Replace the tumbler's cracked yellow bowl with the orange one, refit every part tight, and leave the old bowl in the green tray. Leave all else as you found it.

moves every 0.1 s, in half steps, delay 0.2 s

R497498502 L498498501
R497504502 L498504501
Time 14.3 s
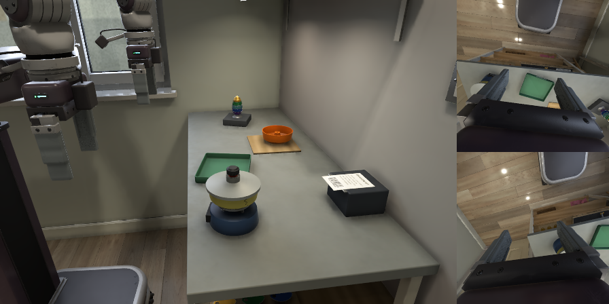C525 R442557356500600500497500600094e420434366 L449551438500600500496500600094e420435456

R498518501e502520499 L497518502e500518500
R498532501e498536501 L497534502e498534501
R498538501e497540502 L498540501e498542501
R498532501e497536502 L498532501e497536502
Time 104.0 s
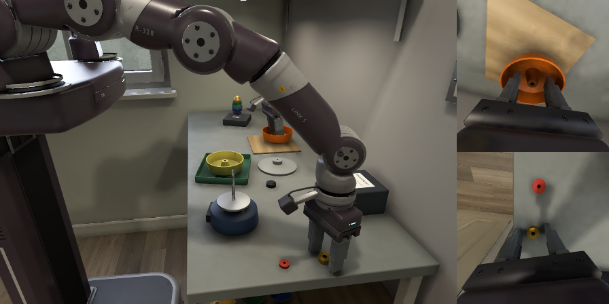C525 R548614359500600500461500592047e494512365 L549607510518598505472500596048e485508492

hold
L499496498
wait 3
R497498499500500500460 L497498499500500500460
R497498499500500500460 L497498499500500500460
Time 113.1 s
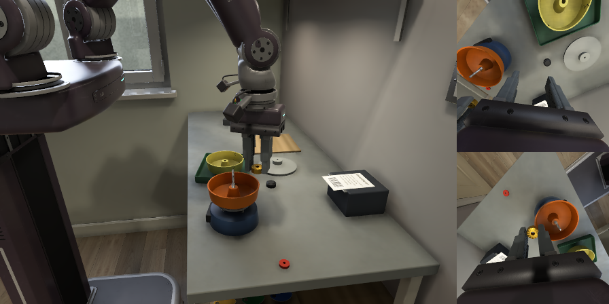C525 R512576386501600500405501533023e471461382 L522579426505600495565501576055e476473447

R474500519501490502500 L539552579506498501500
L538552578504500502500
L537552576504500502500
L537550572504500502500
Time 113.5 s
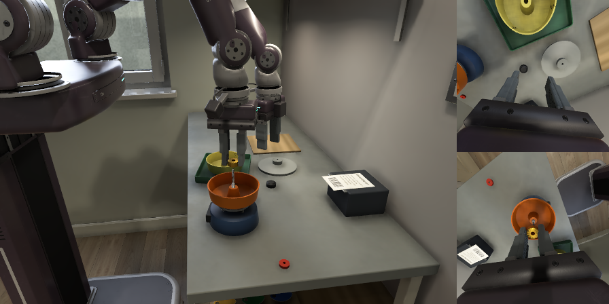C525 R504577392500600499402500521023e468460385 L531588441502600497564500576055e482482454

L527538556
L518524539
L509512518503500498500
L500504504
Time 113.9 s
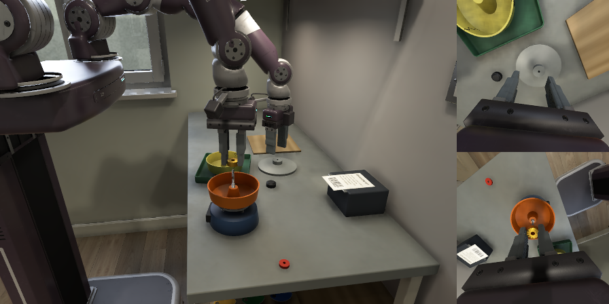C525 R504577392500600500402500521023e468460385 L539598456499600499565501576055e487496462

hold
hold
hold
hold
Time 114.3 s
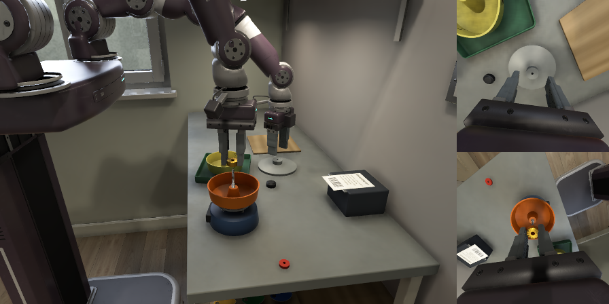C525 R504577392500600500402500521023e468460385 L540600458500600500565500576055e488498463

hold
hold
L499498498
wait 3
R497508499 L497510499
R497518499 L497524499
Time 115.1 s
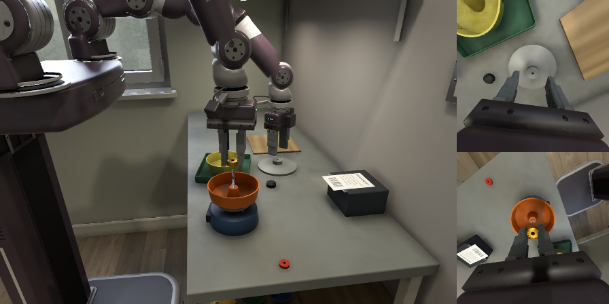C525 R504577392500600500402500521023e468460385 L540600458500600500565500576055e488498463

R498522501 L497530499
R498522501 L497528499
R497528499 L499524498
R497532499 L497518499
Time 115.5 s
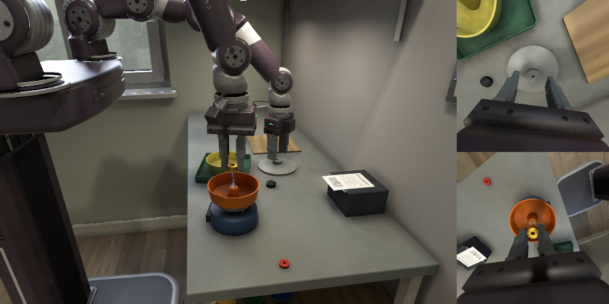C525 R504580392500600500402500521023e470462385 L540605458500600500565500576055e488503463

R497528499 L498510501
R500520500 L498502501
R498516501
R496514500
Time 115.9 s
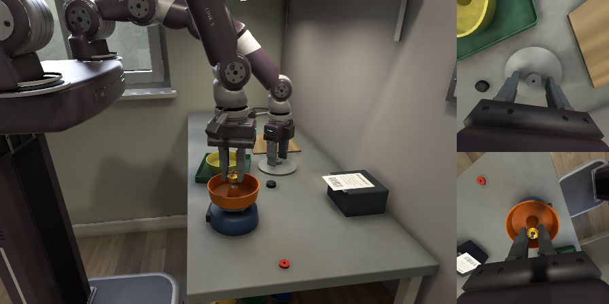C525 R504587392500600500402500521023e473468386 L540609458500600500565500576055e488507463

R498508501
hold
hold
hold
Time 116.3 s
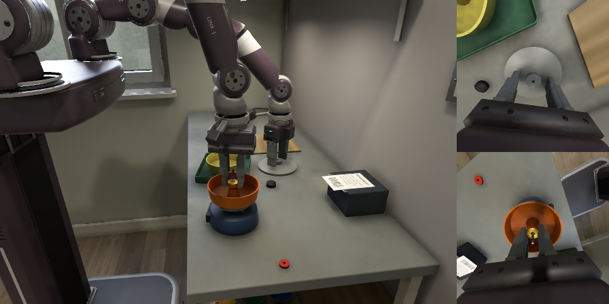C525 R504590392500600499402500521023e474470386 L540609458500600500565500576055e488507463

R498502501500546500500
R498504501500592500500
R498504501502608499500
R498504501502610499500
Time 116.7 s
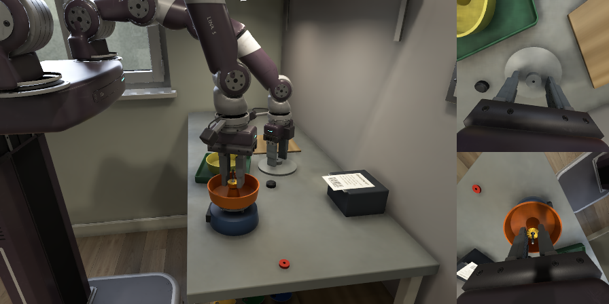C525 R504590392500600499410500543023e474470386 L540609458500600500565500576055e488507463

R498504501500610500500
R498504501500612500500
R498504501499612498500
R498504501499612498500
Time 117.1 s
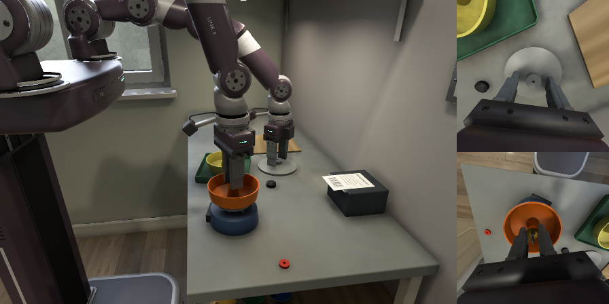C525 R504590392500600500470500595023e474470386 L540609458500600500565500576055e488507463

R498504501499612498500
R498504501499612498500
R498504501499610498500
R498504501499610498500
